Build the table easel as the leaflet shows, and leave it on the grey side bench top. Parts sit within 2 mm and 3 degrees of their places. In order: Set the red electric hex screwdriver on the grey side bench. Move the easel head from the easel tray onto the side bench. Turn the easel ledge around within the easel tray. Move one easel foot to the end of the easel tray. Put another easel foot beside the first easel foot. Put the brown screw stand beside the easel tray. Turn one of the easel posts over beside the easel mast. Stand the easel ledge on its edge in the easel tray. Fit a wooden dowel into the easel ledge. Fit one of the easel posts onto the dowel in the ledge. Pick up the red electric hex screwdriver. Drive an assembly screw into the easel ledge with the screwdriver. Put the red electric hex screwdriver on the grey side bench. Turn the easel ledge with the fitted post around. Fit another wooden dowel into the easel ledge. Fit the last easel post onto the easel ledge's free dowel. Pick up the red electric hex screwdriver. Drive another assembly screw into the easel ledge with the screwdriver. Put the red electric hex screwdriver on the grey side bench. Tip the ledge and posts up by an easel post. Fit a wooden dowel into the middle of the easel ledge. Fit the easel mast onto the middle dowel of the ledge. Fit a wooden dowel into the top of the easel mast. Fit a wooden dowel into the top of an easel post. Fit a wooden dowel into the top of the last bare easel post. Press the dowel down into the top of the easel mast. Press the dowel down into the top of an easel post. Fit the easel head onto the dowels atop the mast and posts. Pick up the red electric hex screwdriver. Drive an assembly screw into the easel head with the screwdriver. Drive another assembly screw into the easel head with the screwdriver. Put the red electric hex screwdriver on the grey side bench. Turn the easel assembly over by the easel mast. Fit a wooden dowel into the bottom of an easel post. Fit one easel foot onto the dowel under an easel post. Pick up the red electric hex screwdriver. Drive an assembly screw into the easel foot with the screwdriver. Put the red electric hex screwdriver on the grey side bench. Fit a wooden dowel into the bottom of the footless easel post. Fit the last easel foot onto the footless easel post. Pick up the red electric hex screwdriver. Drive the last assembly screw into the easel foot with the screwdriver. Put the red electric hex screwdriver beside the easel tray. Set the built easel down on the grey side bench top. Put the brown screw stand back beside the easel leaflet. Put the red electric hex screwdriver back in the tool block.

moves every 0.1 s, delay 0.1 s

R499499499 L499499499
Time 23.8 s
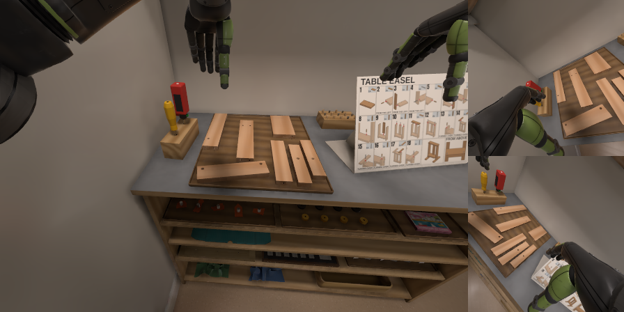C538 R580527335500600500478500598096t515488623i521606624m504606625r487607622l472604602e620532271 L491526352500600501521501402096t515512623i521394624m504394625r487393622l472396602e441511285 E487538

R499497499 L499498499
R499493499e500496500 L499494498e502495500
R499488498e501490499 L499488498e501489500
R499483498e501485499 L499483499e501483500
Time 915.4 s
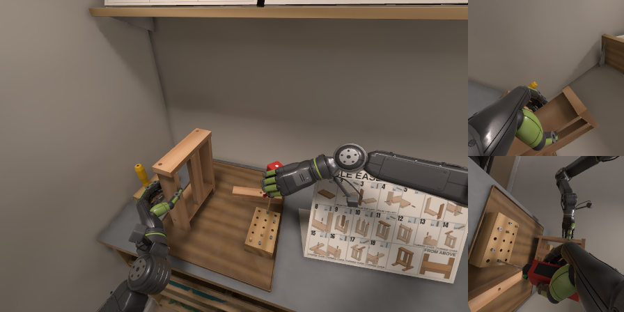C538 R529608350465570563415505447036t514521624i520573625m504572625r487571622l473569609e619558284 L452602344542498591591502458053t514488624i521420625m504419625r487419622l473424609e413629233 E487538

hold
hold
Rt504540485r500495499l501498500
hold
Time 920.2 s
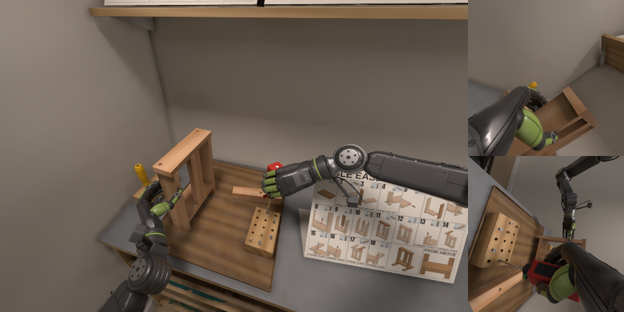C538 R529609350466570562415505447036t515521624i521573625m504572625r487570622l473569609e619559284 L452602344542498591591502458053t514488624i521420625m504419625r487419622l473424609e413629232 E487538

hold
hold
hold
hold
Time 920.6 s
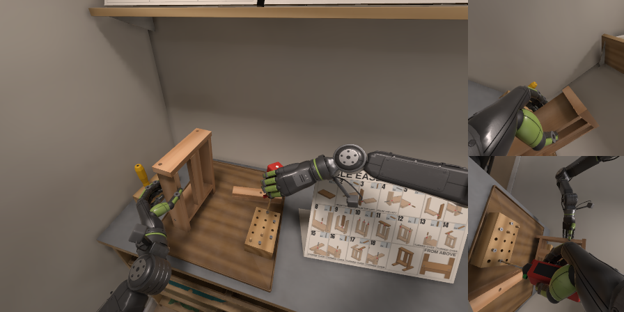C538 R529609350465570562415505447036t515521624i521573625m504572625r487570622l473569609e619559284 L452602344542498591591502458053t514488624i521420625m504419625r487419622l473424609e413629232 E487538

hold
R499496499
R499491499
R499487500t502540484l499498500
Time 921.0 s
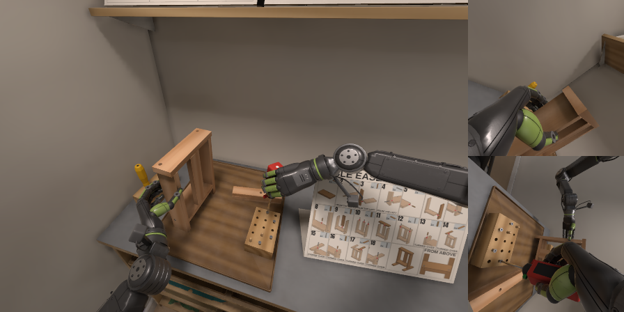C538 R529608349466570562415505447036t516521624i521573625m504571625r487570622l473569609e619558283 L452602344542498591591502458053t514488624i521420625m504419625r487419622l473424609e413629232 E487538

R499485499
R498483499
R498482499
R499482499
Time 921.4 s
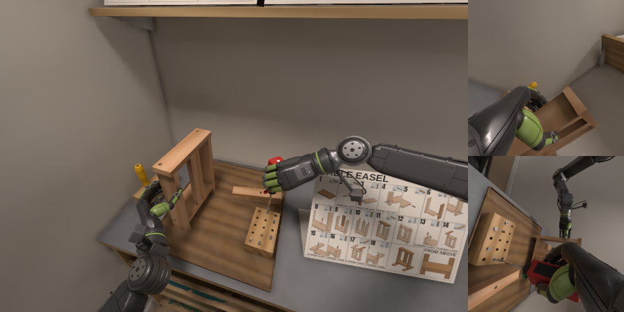C538 R529601350466570562415505447036t516521624i521573625m504571625r487570622l472568609e619557283 L452602344542498591591502458053t514488624i521420625m504419625r487419622l473424609e413629232 E487538

R499483499
R499486499
R499490499
hold
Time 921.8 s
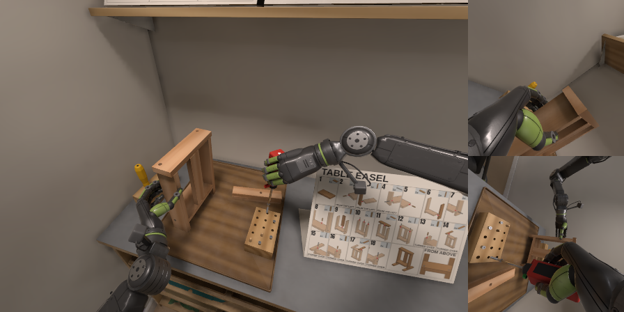C538 R529596350466570562415505447036t516521624i521573625m504571625r487570622l472568609e619556283 L452602344542498591591502458053t514488624i521420625m504419625r487419622l473424609e413629232 E487538

Rl501499500
hold
hold
R498489499
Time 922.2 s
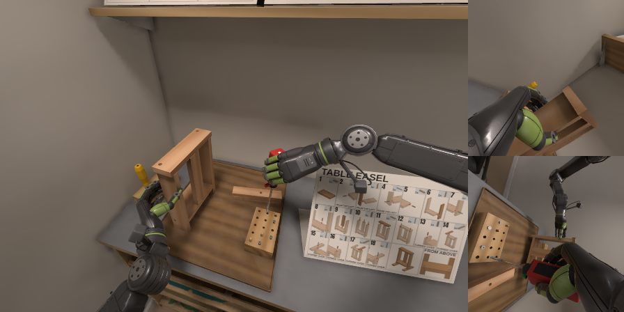C538 R529596350466570562415505447036t516521624i521573625m504571625r487570622l473568609e619556283 L452602344542498591591502458053t514488624i521420625m504419625r487419622l473424609e413629232 E487538

R496479499
R490472499500503500500e497491504
R484470500500506500500e493486509
R476464501500508500500
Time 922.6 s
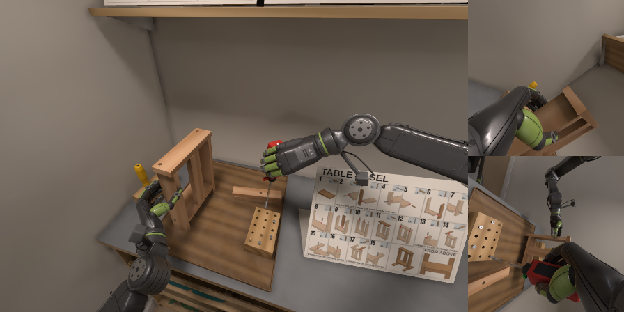C538 R526586350469571564413505451036t516521624i521573625m504571625r487570622l473568609e617552285 L452602344542498591591502458053t514488624i521420625m504419625r487419622l473424609e413629232 E487538

R471460502500509500500
R468456502500510500500t500540485
R468454502500511499500
R468453501500511499500
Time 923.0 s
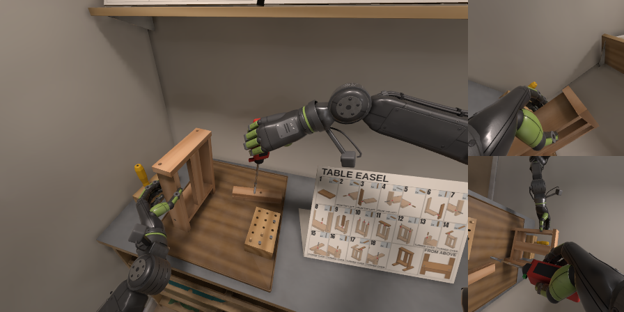C538 R513568352479571567407506465036t515521624i521573625m504571625r487570622l473568609e609543294 L452602344542498591591502458053t514488624i521420625m504419625r487419622l473424609e413629232 E487538

R467454501500511500500e472466518
R468455502500511500500e469464515
R468455502500510500500e466464512
R468455501500510500500
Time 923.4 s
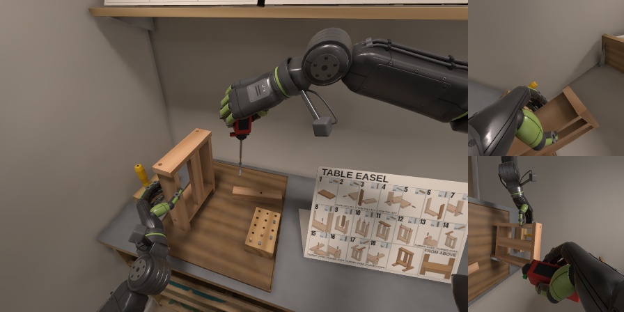C538 R500549353491572569402507480036t515521624i521572625m504571625r487570622l473569609e596528301 L452602344542498591591502458053t514488624i521420625m504419625r487419622l473424609e413629232 E487538

R468454502501511499500
R468455503501511499500
R468455503500511500500
R467458508500511500500e452469498
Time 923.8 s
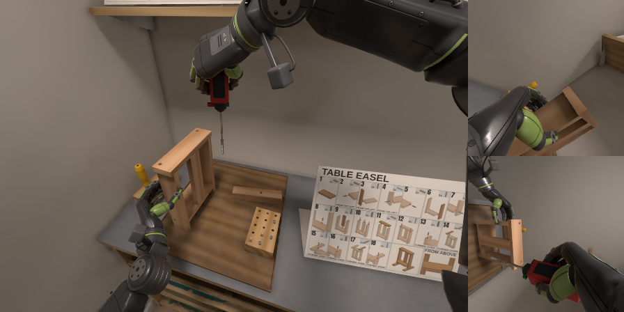C538 R487530355504572569400508497036t515521624i521572625m504571625r487570622l473569609e578513304 L452602344542498591591502458053t514488624i521420625m504419625r487419622l473424609e413629232 E487538

R467463514501510499500
R468475525501509499500
R470490535501508500500
R477505542501505500500
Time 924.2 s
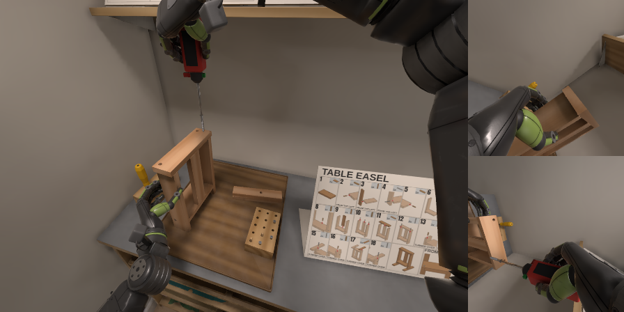C538 R473520366514572568401509511036t515521624i521572625m504571625r487570622l473569609e555507305 L452602344542498591591502458053t515488624i521420625m504419625r487419622l473424609e414629232 E487538

R485515543501502500500e466514511
R492519538501501500500
R496517530
R498514522
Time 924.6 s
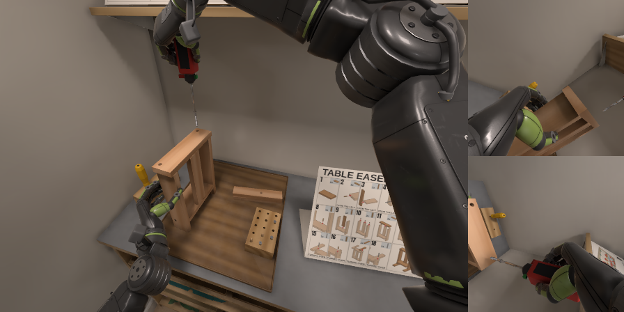C538 R467527382516572567401509514036t515521624i521572625m504571625r487570622l473569609e542514309 L452602343542498591591502458053t515488624i521420625m504419625r487419622l473424609e414629232 E487538

R499509516
R499505510
R500502505
hold
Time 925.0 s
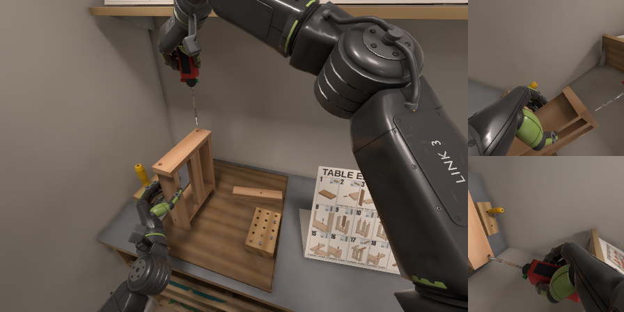C538 R467531388516572568401509514036t515521624i521572625m504571625r487570622l473569609e539517310 L452602343542498591591502458053t515488624i521420625m504419625r487419622l473424609e414629232 E487538

R501499499
hold
hold
hold
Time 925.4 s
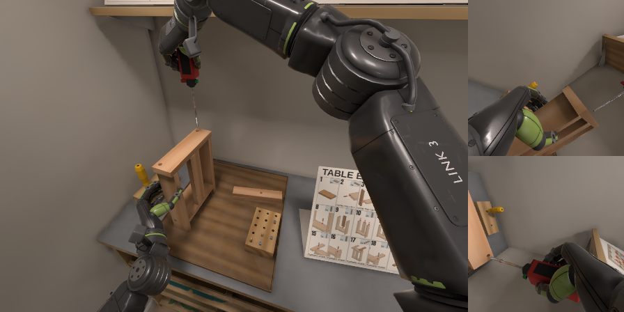C538 R466531388516572568401509513036t515521624i521572625m504571625r487570622l473569609e539517311 L452602343542498591591502458053t514488624i521420625m504419625r487419622l473424609e414629232 E487538

hold
hold
R503498498
hold
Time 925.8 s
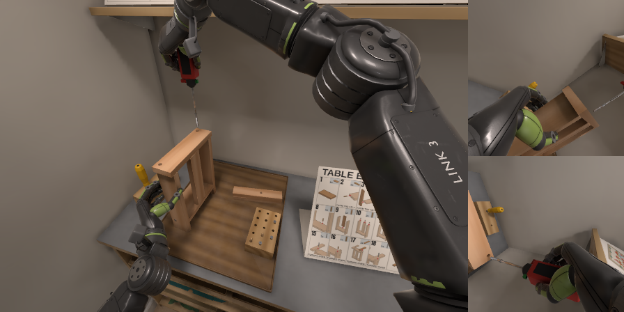C538 R467531388516572568401509513036t515521624i521572625m504571625r487570622l473569609e539517311 L452602343542498591591502458053t515488624i521420625m504419625r487419622l473424609e414629232 E487538

hold
hold
R500501498501500500500
R500505498502500501500
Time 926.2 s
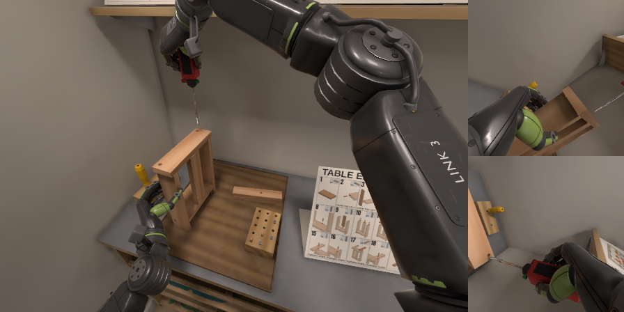C538 R467531388516571568401509513036t515521624i521572625m504571625r487570622l473569609e540517311 L452602343542498591591502458053t514488624i521420625m504419625r487419622l473424609e414629232 E487538

R501506498
R502503498501500501500
R501501497
R501499498
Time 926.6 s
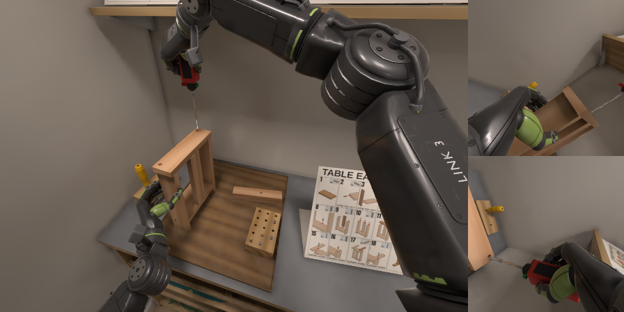C538 R467534388515571569401507514036t515521624i521572625m504571625r487570622l473569609e543518311 L452602343542498591591502458053t514488624i521420625m504419625r487419622l473424609e414629232 E487538

hold
hold
hold
R500499498
R499501497
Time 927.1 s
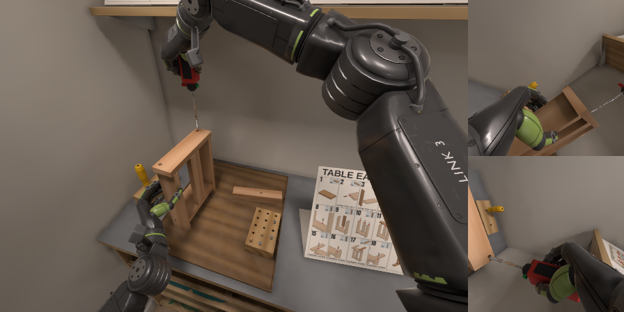C538 R467534388515571569401507514036t515521624i521572625m504571625r487570622l473569609e543518312 L452602343542498591591502458053t514488624i521420625m504419625r487419622l473424609e414629232 E487538

R499503497
R501503498
R501503499
R501503499
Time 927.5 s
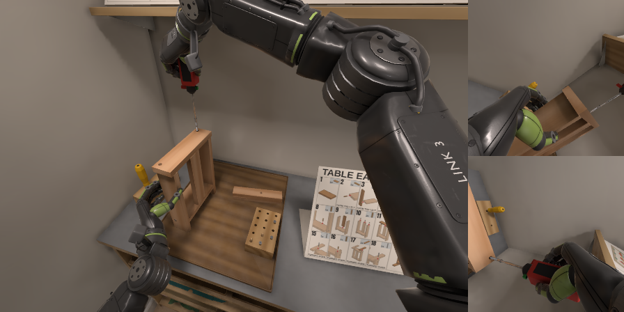C538 R466536387515571569401508514036t515521624i521572625m504571625r487570622l473569609e543519312 L452602343542498591591502458053t514488624i521420625m504419625r487419622l473424609e414629232 E487538

R501504498
R501504498
R501503499e500499500
R501503499
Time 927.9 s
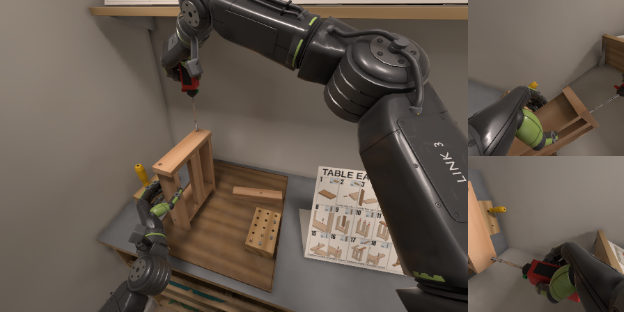C538 R466539387515571569401508514036t515521624i521572625m504571625r487570622l473569609e544519312 L452602343542498591591502458053t514488624i521420625m504419625r487419622l473424609e414629232 E487538

R501503498
R501504498
R501504499
R501504499
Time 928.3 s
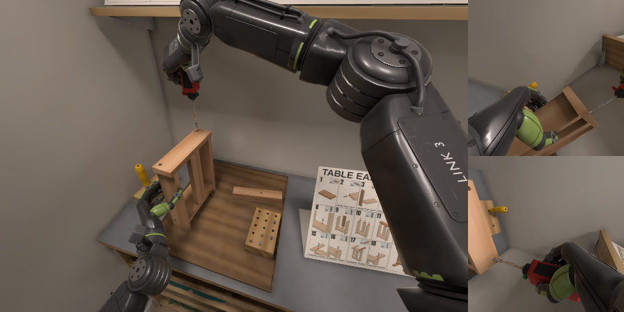C538 R466541387515570569401507514036t514521624i521572625m504571625r487570622l473569609e545519313 L452602343542498591591502458053t514488624i521420625m504419625r487419622l473424609e414629232 E487538

R501504499
R501498499t503540484i500478494r501495498 L500499499
hold
hold
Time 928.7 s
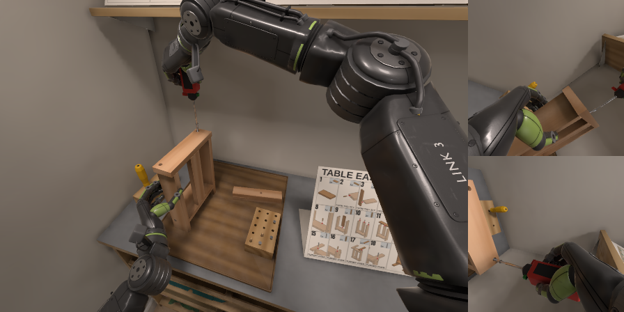C538 R466541387515571569401508514036t514521624i521572625m504571625r488570621l473569609e545520313 L452602343542498591591502458053t514488624i521420625m504419625r487419622l473424609e414629232 E487538

hold
L501499499
hold
R501499499t506551475i499471491m501484494r500494499l500497499
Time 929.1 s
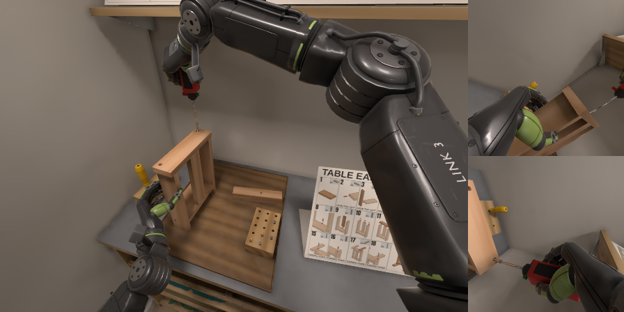C538 R466541387515571569401508514036t514521624i521572625m504571625r488570621l473569609e545520313 L452602343542498591591502458053t514488624i521420625m504419625r487419622l473424609e414629232 E487538

R501502499t507557468i499467488m501482493r500493498
R501504499
R501506499t508558467
R502508499t509559466i489471488m499484494
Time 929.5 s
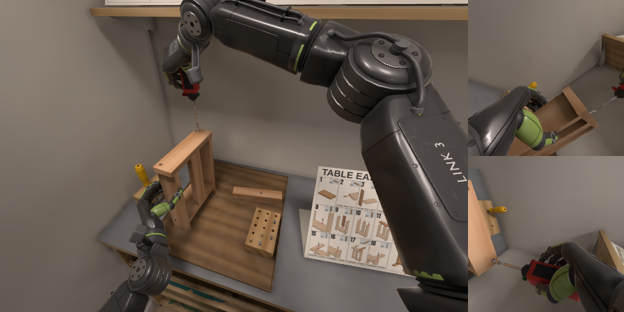C538 R466541387514570570401506514035t513519625i532568625m506570624r488570621l474569608e545520313 L452602344542498591591502458053t514488624i521420625m504419625r487419622l473424609e414629232 E487538

R502508500
R502508500t512561465m499485495r500494499
R502508500
hold
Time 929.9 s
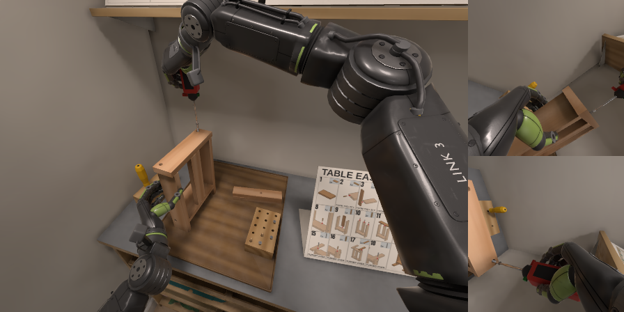C538 R466541387514570570401506513035t511519624i527569625m505570624r487570621l473569608e546520313 L452602344542498591591502458053t514488624i521420625m504419625r487419622l473424609e414629232 E487538

R502507500
R502508500t514560464i493470488l501497500
hold
R502507501
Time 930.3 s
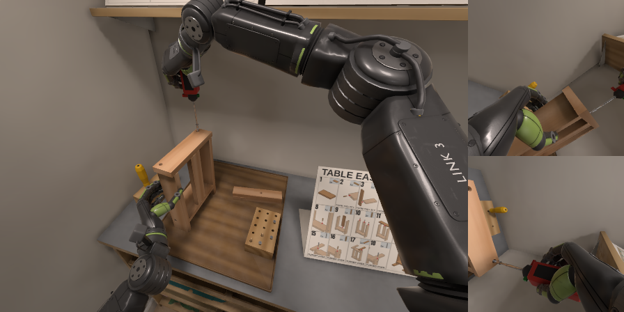C538 R466542387514570570401506513035t511520624i523570625m504570624r487570621l473569609e546520314 L452602344542498591591502458053t514488624i521420625m504419625r487419622l473424609e414629232 E487538

R501507501
hold
R501507500t516560464m501484494r501493499
R501507500
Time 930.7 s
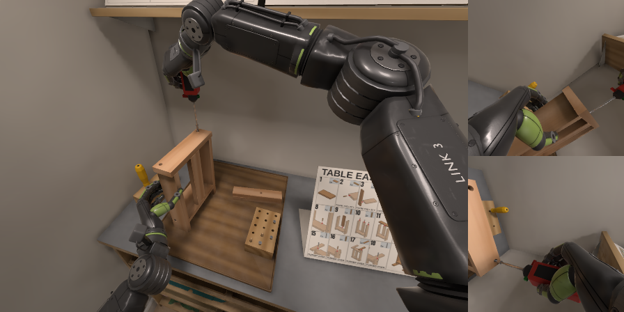C538 R466543387514570570401507512035t511520624i522570625m504570624r487570621l473569609e546521314 L452602344542498591591502458053t514488624i521420625m504419625r487419622l473424609e414629232 E487538

hold
R501507501 Lt504447480i500531491r500508499
R501507501
R501508500
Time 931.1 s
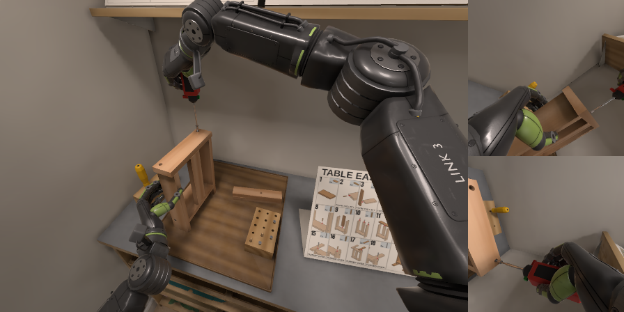C538 R466543387514570570401507512035t511519624i522570625m504570624r487570621l473568609e546521314 L452602344542498591591502458053t514488624i521420625m504419625r487419622l473424609e414629232 E487538

hold
Rt516561463m501485495r501493498
R501507501
R501507501
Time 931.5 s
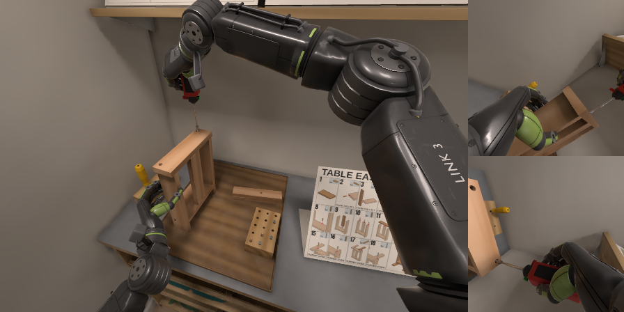C538 R466544387514570570401507512035t511519624i522570625m504570624r487569621l473568609e546521314 L452602344542498591591502458053t514488624i521420625m504419625r487419622l473424609e414629232 E487538

R501508501
Rt517561463l500497500
hold
R501508501
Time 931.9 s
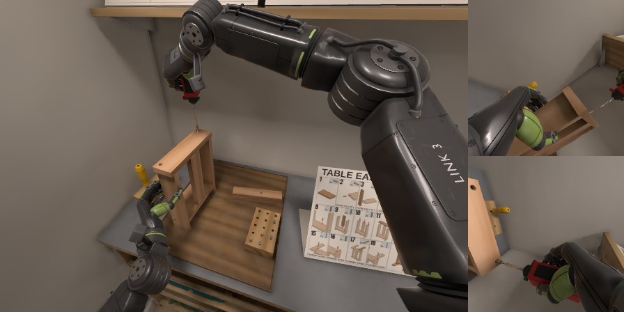C538 R466544387514570570401507512035t512519625i522570625m504570624r487569621l472568609e546521314 L452602344542498591591502458053t514488624i521420625m504419625r487419622l473424609e414629232 E487538

hold
R501508500t518561462
hold
R501508501
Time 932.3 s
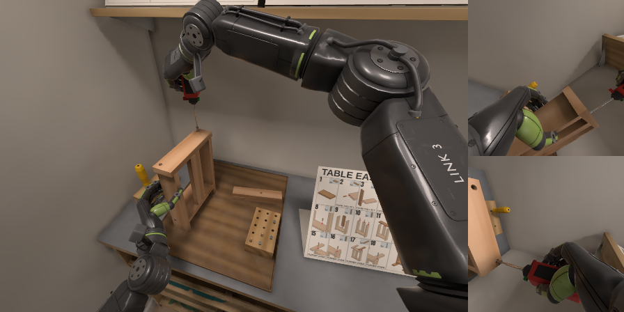C538 R466545387514570570401507512035t513519625i522570625m504570624r487569621l473568609e547521314 L452602344542498591591502458053t514488624i521420625m504419625r487419622l473424609e414629232 E487538

R501508501
hold
R501508500
hold
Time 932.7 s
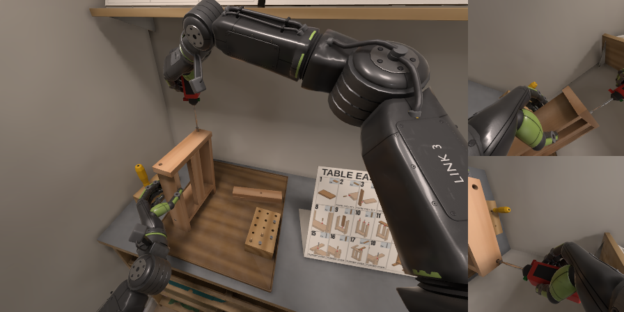C538 R466545387513570570401508511035t513519625i521569625m504569624r488569621l473568609e547522314 L452602344542498591591502458053t514488624i521420625m504419625r487419622l473424609e414629232 E487538

R501508501
hold
hold
R501508500
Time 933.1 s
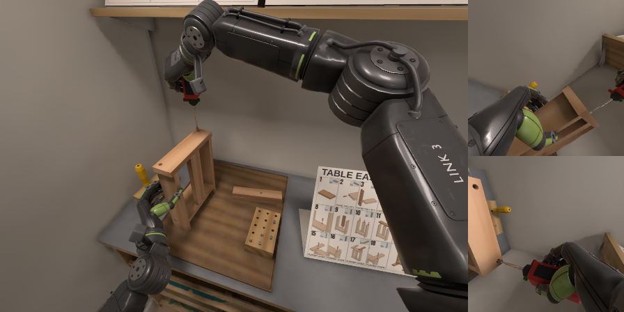C538 R466545387514570570401508512035t514519625i521570625m504569624r488569621l473567609e547522314 L452602344542498591591502458053t514488624i521420625m504419625r487419622l473424609e414629232 E487538

hold
hold
hold
hold
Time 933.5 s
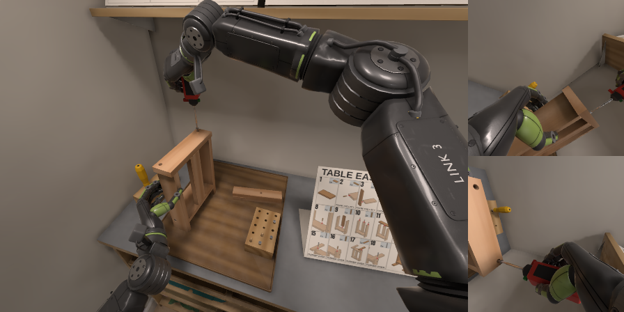C538 R466545387514570570401508512035t514519625i521569625m504569624r488569621l473567609e547522314 L452602344542498591591502458053t514488624i521420625m504419625r487419622l473424609e414629232 E487538

R501508501
R501508501
R501508501
R501508501
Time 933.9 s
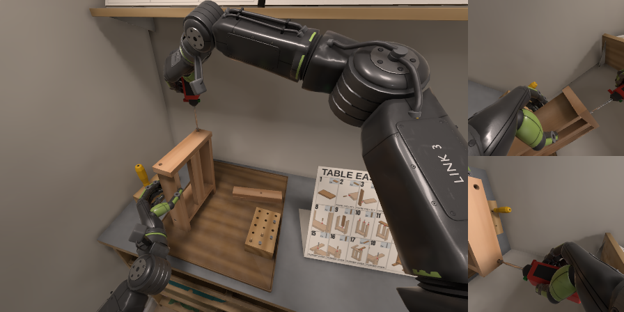C538 R466546387513570570401508511035t513519625i521569625m504569624r488569621l473568609e547522314 L452602344542498591591502458053t514488624i521420625m504419625r487419622l473424609e414629232 E487538

Rt517561461m501486496r500494499l500498500
R501508501
hold
hold
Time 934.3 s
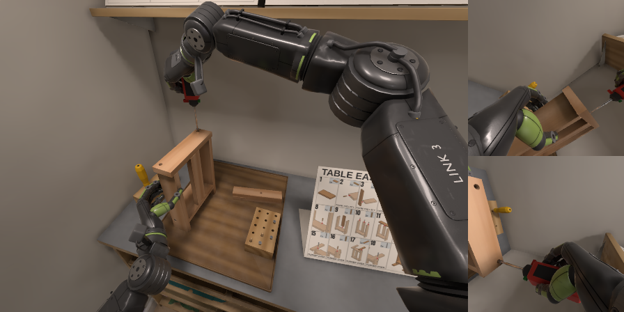C538 R466546387513570570401508511035t513519625i521569625m505570624r487570621l473568609e547522315 L452602344542498591591502458053t514488624i521420625m504419625r487419622l473424609e414629232 E487538

R501508501
hold
R501508500
hold
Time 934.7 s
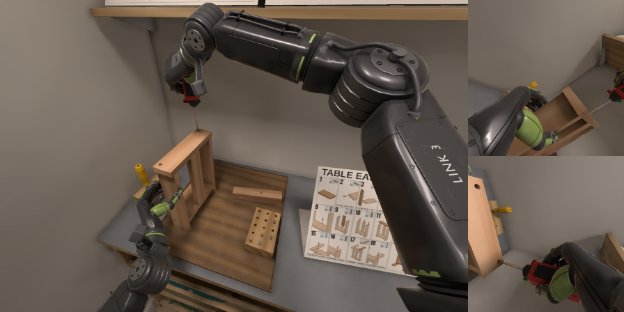C538 R466547387513570570401508511035t513519625i521569625m505570624r487570621l473568609e547522315 L452602344542498591591502458053t514488624i521420625m504419625r487419622l473424609e414629232 E487538

hold
R501507501
R501508501
hold
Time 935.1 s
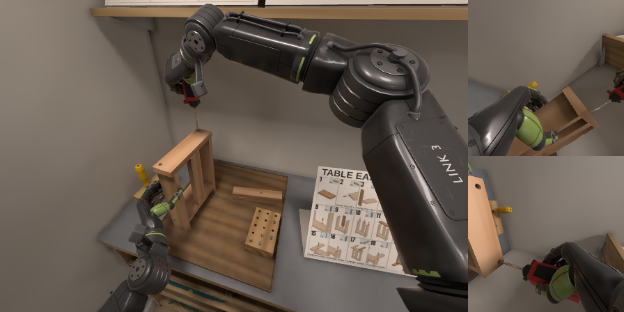C538 R466547387513570571401508511035t513519625i521569625m505570624r487570621l473568609e547522315 L452602344542498591591502458053t514488624i521420625m504419625r487419622l473424609e414629232 E487538

R501507500i499471489m500487497l501497499
hold
Ri497470488l500496499
hold
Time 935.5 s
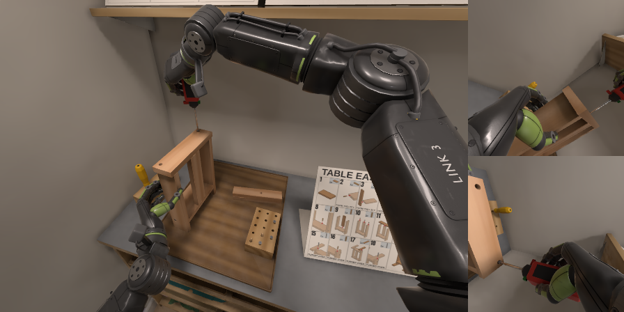C538 R466547387513570571401507511035t514519625i525569625m505570624r488570622l474569609e548522315 L452602344542498591591502458053t514488624i521420625m504419625r487419622l473424609e414629232 E487538

hold
hold
hold
R501507500
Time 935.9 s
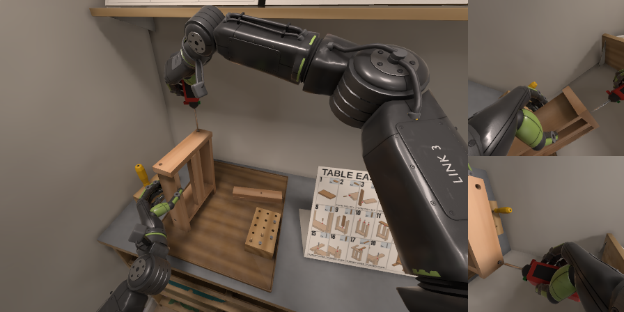C538 R466547387513570571401507510035t514519625i525569625m505570624r488570622l474569608e548523315 L452602344542498591591502458053t514488624i521420625m504419625r487419622l473424609e414629232 E487538

R501507500
R502508500
hold
hold
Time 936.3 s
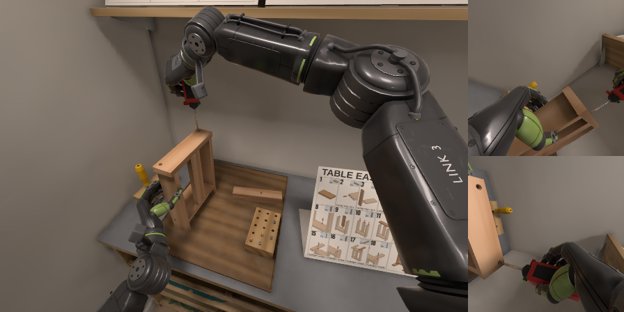C538 R466548387512570571401507510035t514519625i525569625m505570624r487570622l474569608e548523315 L452602344542498591591502458053t514488624i521420625m504419625r487419622l473424609e414629232 E487538

R501508501 Lt505447480
hold
R502508501
hold
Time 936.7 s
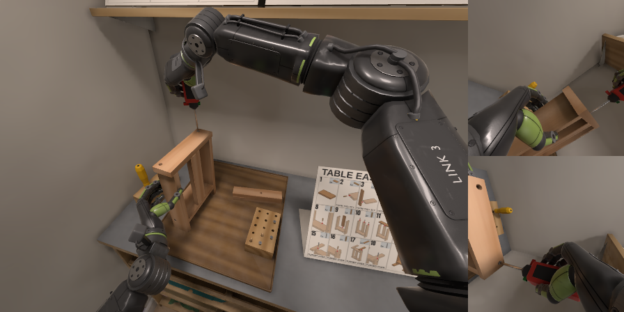C538 R466548387512570571401507510035t513519625i525568625m505570624r487571622l473569609e548523315 L452602344542498591591502458053t514488624i521420625m504419625r487419622l473424609e414629232 E487538

hold
R502508501
Ri495469487r501492498l501496500
hold
